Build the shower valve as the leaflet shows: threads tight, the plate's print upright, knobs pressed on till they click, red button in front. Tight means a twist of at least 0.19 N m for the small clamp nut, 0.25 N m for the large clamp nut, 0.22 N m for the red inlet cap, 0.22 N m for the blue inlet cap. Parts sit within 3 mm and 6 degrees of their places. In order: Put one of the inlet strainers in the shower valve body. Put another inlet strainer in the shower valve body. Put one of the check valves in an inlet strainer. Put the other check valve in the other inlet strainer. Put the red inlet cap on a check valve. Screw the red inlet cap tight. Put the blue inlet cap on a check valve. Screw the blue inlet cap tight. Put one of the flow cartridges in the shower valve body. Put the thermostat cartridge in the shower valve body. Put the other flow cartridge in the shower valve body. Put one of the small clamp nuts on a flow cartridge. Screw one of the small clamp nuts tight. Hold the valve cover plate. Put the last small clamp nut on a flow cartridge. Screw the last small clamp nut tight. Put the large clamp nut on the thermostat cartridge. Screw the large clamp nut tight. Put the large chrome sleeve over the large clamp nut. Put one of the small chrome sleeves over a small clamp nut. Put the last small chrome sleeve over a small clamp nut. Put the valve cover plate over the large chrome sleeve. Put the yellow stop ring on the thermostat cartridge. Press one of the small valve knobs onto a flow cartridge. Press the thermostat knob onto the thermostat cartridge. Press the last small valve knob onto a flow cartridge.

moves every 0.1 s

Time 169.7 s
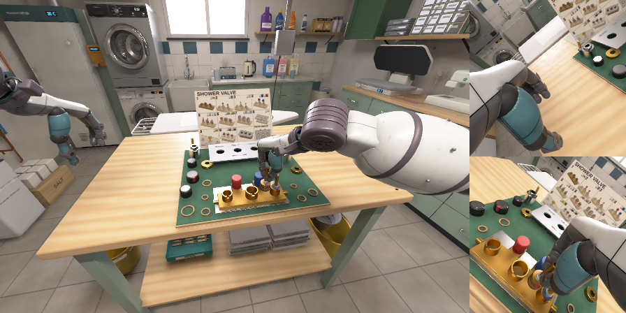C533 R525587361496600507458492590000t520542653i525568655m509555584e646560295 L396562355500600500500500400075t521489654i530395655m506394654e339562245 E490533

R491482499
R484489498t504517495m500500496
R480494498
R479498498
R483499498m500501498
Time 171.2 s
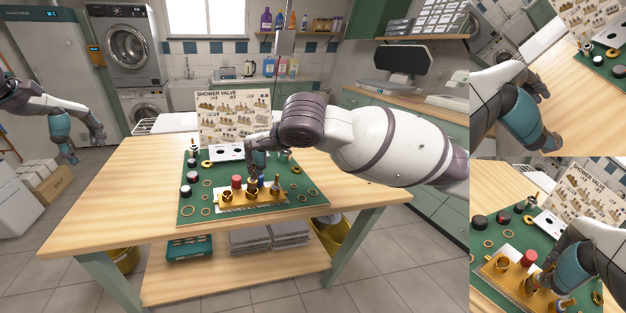C533 R514585360496600506466493594000t521542653i525568655m509556578e636561305 L396562355500600500500500400075t521489654i530395655m506394654e339562245 E490533

R500508501499507499500
R499505501500505500500
hold
R500500499
R500500499500500499500
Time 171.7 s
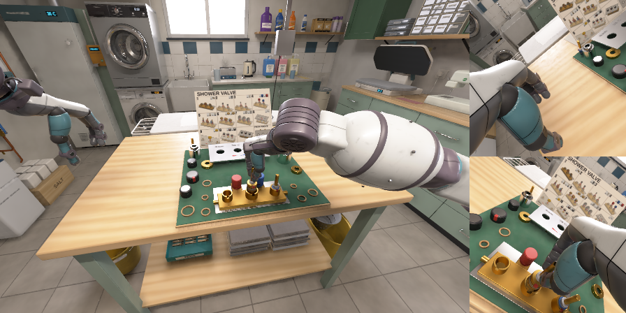C533 R514587360497600506472493596000t521542653i525568655m509556578e634563307 L396562355500600500500500400075t521489654i530395655m506394654e339562245 E490533

R500500500
hold
Rt505517494
R501501500
R501504499
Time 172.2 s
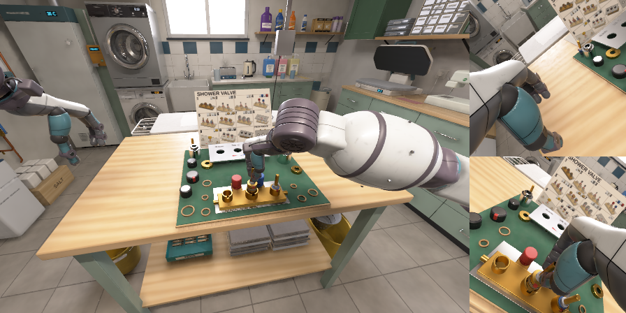C533 R515588360497600506472494596000t521542653i525568655m509556578e634563307 L396562355500600500500500400075t521489654i530395655m506394654e339562245 E490533

R500505499e502498499
R500505500
hold
hold
hold
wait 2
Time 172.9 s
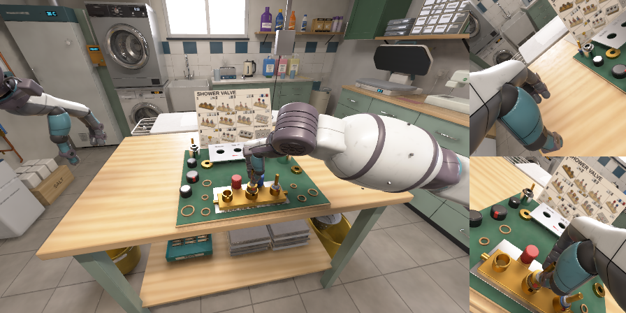C533 R515590360497600506472494596000t522542653i525568655m509556578e634563306 L396562355500600500500500400075t521489654i530395655m506394654e339562245 E490533

R500507499
R499513499
R500514500
R500511500
R500506499
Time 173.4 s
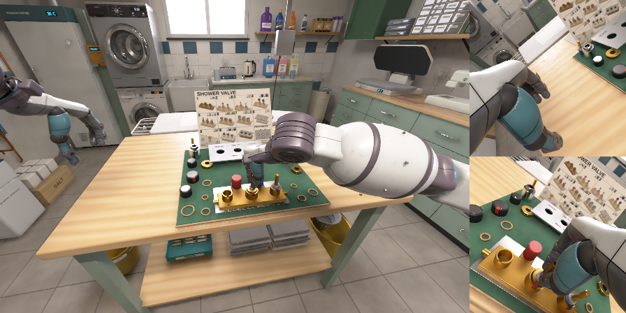C533 R515595360497600506472494596000t522542653i525568655m509556578e635565305 L396562355500600500500500400075t521489654i530395655m506394654e339562245 E490533

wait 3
R500500500t502508498i501492497
Rt501500500i500499500
Rt500499500i500501500
hold
Rt500499500i500501500
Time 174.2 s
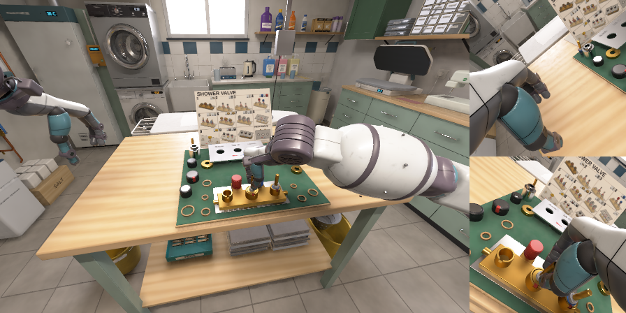C533 R514595360497600506472494596002t521540653i524570655m509556578e635565305 L396562355500600500500500400075t521489654i530395655m506394654e339562245 E490533

hold
Rt500495500i499505500m500500501
Rt500491500i498513499m500500502
Rt500493500i499511499m500499509
Rt500497500i499506499m500499506
Rt500501500i500501500m500499509
